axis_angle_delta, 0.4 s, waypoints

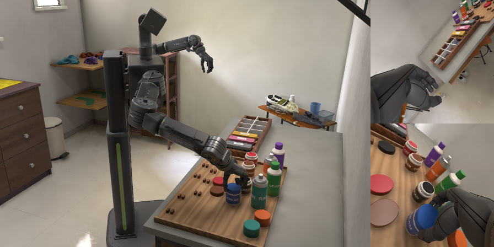R 322 -647 73, -1 0 -100, 97 26 -1, 52, tips 13 5 104, 20 70 105, 5 69 105, -8 33 56, -18 33 50. L 429 331 273, 0 0 -100, -71 71 0, 15, tips 13 -25 105, 20 -53 105, 5 -54 105, -9 -34 55, -18 -33 50. Base. Camera -16 -1639 734, 15 92 -37, 99 -16 0

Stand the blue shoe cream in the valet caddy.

right position: 0.0 0.0 0.4; gripper: 3.4; thumb: 0.1 2.1 -0.2; index: -0.1 -1.0 0.0; middle: 0.0 -0.8 -0.1; ring: 0.0 0.0 -0.3; little: 0.1 0.1 -0.3
left position: 0.0 0.0 0.0; gripper: 1.5; thumb: -0.1 0.0 -0.1; index: 0.0 0.0 0.0; middle: 0.0 0.0 0.0; ring: 0.0 0.0 -0.1; little: 0.0 0.0 0.0
base: 0.0 0.0 0.0
